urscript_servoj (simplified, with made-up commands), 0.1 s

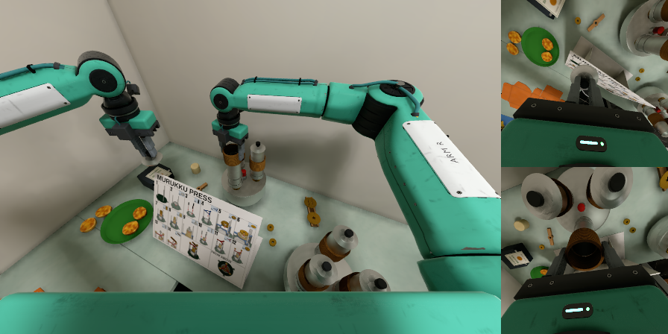R joints 98 8 -95 83 99 -87 106, 584 67 310, -1 0 -100, -52 -86 1, 66. L joints 106 61 -92 116 102 -98 54, 501 300 390, 0 0 -100, -3 -100 0, 16. Torso joints 708. Base. Head 0 47. Camera 136 2 719, 68 0 -73, 0 -100 0
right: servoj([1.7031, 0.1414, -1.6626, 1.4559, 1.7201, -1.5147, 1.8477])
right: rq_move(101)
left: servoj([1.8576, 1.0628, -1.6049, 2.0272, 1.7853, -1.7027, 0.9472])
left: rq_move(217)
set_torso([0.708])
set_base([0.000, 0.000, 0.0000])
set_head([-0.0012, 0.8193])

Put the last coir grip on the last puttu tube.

right: servoj([1.6810, 0.1385, -1.6989, 1.4575, 1.7035, -1.4726, 1.8487])
right: rq_move(102)
left: servoj([1.8599, 1.0616, -1.6036, 2.0249, 1.7880, -1.7056, 0.9465])
left: rq_move(255)
set_torso([0.706])
set_base([0.000, 0.000, 0.0004])
